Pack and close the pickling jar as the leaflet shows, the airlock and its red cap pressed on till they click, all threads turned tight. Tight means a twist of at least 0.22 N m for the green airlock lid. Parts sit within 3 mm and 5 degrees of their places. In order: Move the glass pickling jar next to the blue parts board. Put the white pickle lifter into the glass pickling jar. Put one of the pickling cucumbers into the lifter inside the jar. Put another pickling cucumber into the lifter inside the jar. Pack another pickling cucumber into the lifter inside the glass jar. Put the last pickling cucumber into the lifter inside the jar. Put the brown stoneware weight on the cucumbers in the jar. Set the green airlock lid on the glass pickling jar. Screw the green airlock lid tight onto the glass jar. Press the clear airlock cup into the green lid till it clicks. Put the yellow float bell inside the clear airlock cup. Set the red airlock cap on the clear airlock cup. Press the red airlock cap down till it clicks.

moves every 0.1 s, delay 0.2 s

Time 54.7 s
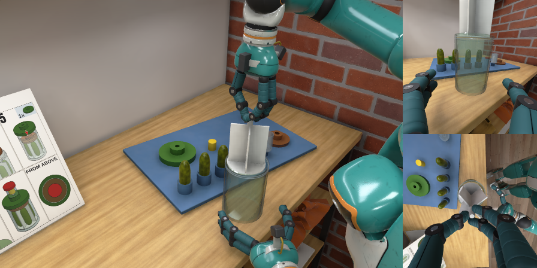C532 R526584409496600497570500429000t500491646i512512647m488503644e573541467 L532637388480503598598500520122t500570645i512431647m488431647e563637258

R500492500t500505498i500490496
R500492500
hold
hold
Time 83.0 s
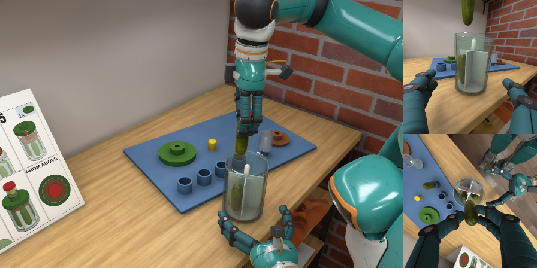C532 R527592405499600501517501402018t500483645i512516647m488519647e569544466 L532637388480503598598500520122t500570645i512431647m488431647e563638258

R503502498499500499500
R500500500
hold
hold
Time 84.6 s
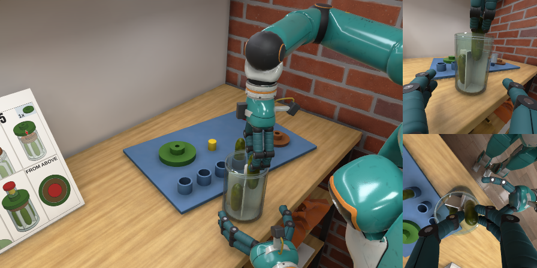C532 R531611404500600491519491402018t500483645i512516647m488519647e574555470 L532637388480503598598500520122t500570645i512431647m488431647e563637258

Rt500501500i500499500m500499500
Rt500499500i500501500m500501500
Rt500498500i500502500m500502500
Rt500497500i500504500m500504500
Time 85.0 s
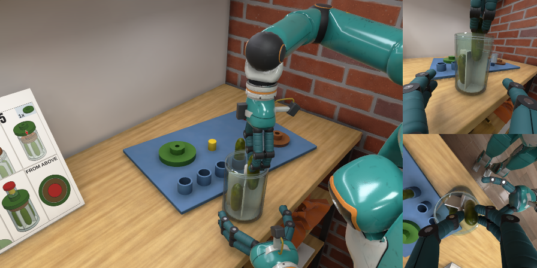C532 R531611404500600491519491402020t500482646i512517647m488520647e574555470 L532637388480503598598500520122t500570645i512431647m488431647e563637258

Rt500496500i500505500m500504500
Rt500490500i500510500m500508500
Rm500505500
hold
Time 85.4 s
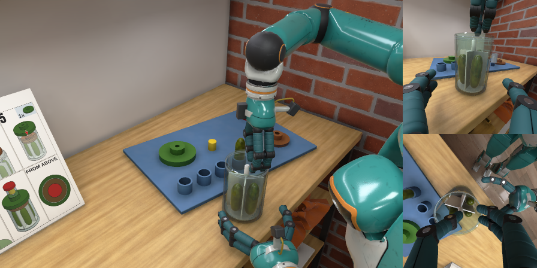C532 R531611404500600491519491402030t500477646i512523647m488525647e574555470 L532637388480503598598500520122t500570645i512431647m488431647e563637258

hold
R500498500
R500488500
R500478504500501500500
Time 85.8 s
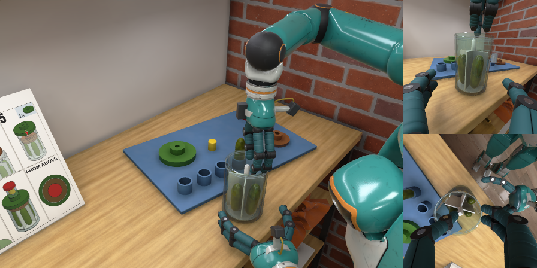C532 R531611404500600491519491402041t500471646i512528647m488528647e574555470 L532637388480503598598500520122t500570645i512431647m488431647e563637258

R499479517501505500500
R498488533502511499500
R497502548503516499500e530492513
R497514556504519499500e534496513
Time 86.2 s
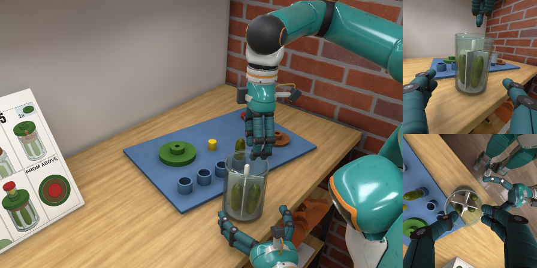C532 R530603411500600492511492401041t500471646i512528647m488528647e579551472 L532637388480503598598500520122t500570645i512431647m488431647e563637258

R496520559504520499500e532499511
R496520558504519499500
R497519552503517499500
R497516543503515500500
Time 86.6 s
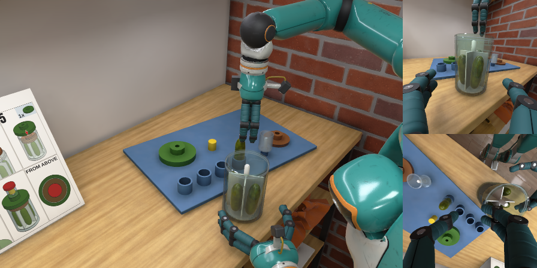C532 R530610436500600497482497402041t500471646i512528647m488528647e593550477 L532637388480503598598500520122t500570645i512431647m488431647e563637258

R498516528503510500500
R499517513
R499511504501501501500
hold
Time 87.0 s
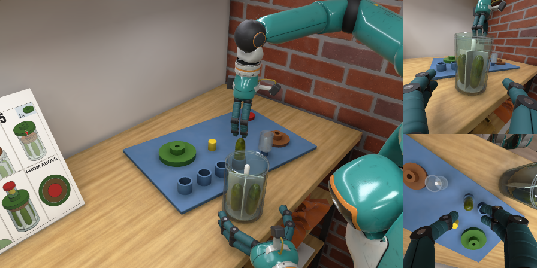C532 R529617449500600500467500405041t500471646i512528647m488528647e597552478 L532637388480503598598500520122t500570645i512431647m488431647e563637258

hold
R500499500500500500500
hold
R500500500
hold
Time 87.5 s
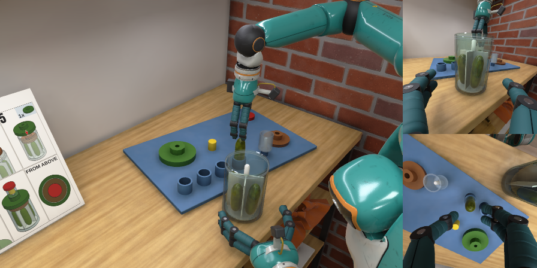C532 R529618449500600501467500406041t500471646i512528647m488528647e597552478 L532637388480503598598500520122t500570645i512431647m488431647e563637258

hold
R501508499
R501516499
R500520499
R500519500
R500517500
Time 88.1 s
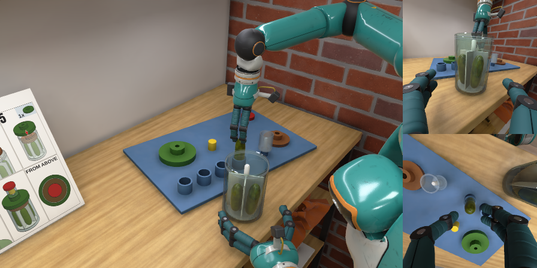C532 R530623449500600501467500406041t500471646i512528647m488528647e597554478 L532637388480503598598500520122t500570645i512431647m488431647e563637258

R501514500
R500508500
hold
hold
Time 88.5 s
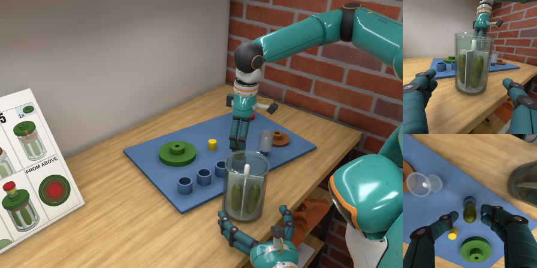C532 R530629449500600501467501406041t500471646i512528647m488528647e596557478 L532637388480503598598500520122t500570645i512431647m488431647e563637258

hold
Rt500506500i500494500m500494500
hold
Rt500506499i500494499m500494499
Rt500506499i500494499m500494499
Rt500506500i500494500m500494500
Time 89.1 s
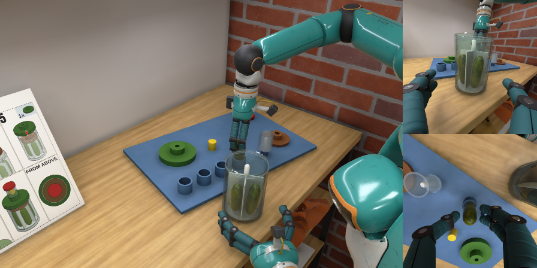C532 R530630449500600501467501406031t500475646i512524647m488523647e596557478 L532637388480503598598500520122t500570645i512431647m488431647e563637258

Rm500495500
Rt500505500i500496500m500495500
Rt500499500i500495500m500500499
Ri500495500
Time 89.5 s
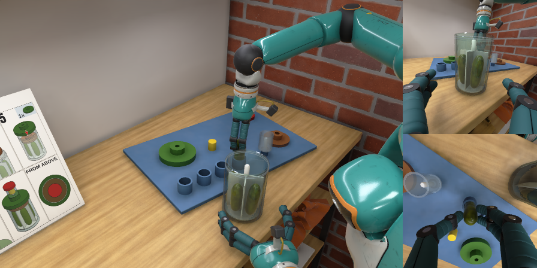C532 R530630449500600501467501406021t500481646i512518647m488519647e596557478 L532637388480503598598500520122t500570645i512431647m488431647e563637258

Ri500498500
Rt500507498i500499499m500496499
Rt500508498
Rt500506498
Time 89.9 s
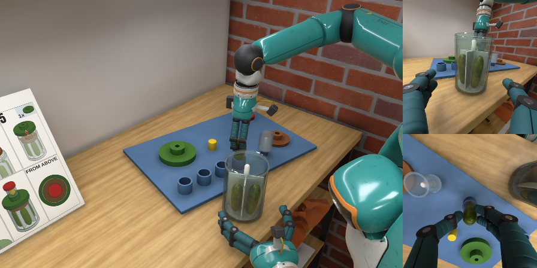C532 R530630449500600501467501406021t500479646i512515647m488519646e596557478 L532637388480503598598500520122t500570645i512431647m488431647e563637258

Rt500504499i500498499
Ri500497499m500495499
Rt500504499
hold
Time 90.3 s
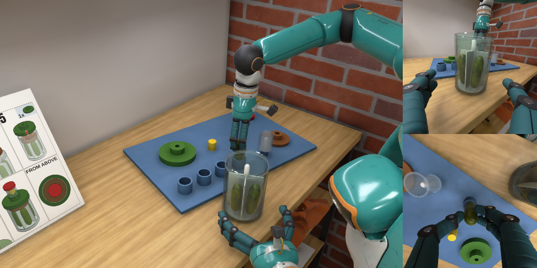C532 R530630449500600501467501406019t500482645i512516647m488519647e596557478 L532637388480503598598500520122t500570645i512431647m488431647e563637258

R500494500
R500483500
R500470498
R500459496500498500500t500505498
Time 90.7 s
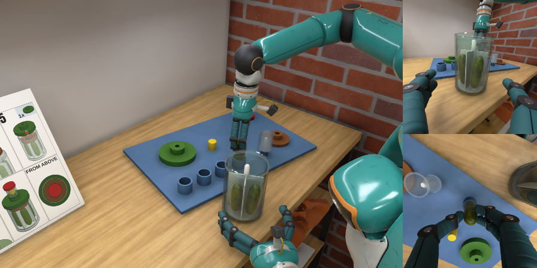C532 R530628449500600501467501406018t500482646i512516646m488518647e597556478 L532637388480503598598500520122t500570645i512431647m488431647e563637258

R501450492500496499500m500495498e500478498
R501444488500494499500i500497499m500494498
R503446481500491500500t500506498i500496499
R504453471499486500500
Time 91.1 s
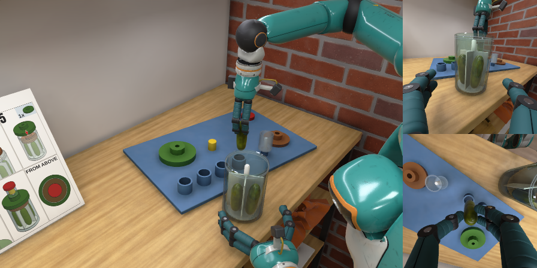C532 R530609447500600500471500404018t500482645i512516646m488518647e597547477 L532637388480503598598500520122t500570645i512431647m488431647e563637258

R506467460500481499500
R507485450500477499500i500497499
R506496449499478500500
R506500455499482500500
